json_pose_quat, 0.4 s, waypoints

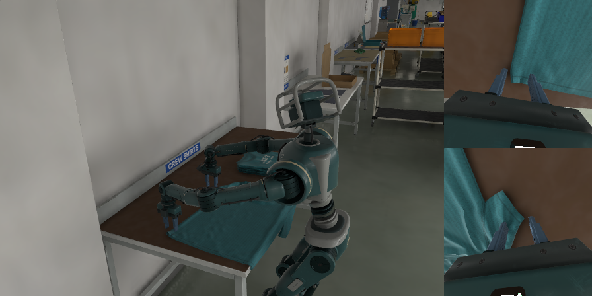R 620 -194 842, 0 1 -100, 99 -13 0, 44. L 604 250 836, 0 0 -100, -99 12 0, 44. Base. Camera -334 1490 1829, 43 -83 -37, -89 -44 -5
{"right": {"position": [0.620, -0.194, 0.842], "rotation": [0.001, -0.752, -0.660, -0.003], "gripper": 0.044}, "left": {"position": [0.604, 0.250, 0.836], "rotation": [0.001, 0.664, -0.748, -0.003], "gripper": 0.044}, "base": [0.000, 0.000, 0.000]}

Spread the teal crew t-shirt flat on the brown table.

{"right": {"position": [0.618, -0.197, 0.821], "rotation": [0.000, -0.752, -0.660, -0.004]}, "left": {"position": [0.604, 0.249, 0.815], "rotation": [0.000, 0.664, -0.747, -0.002]}}
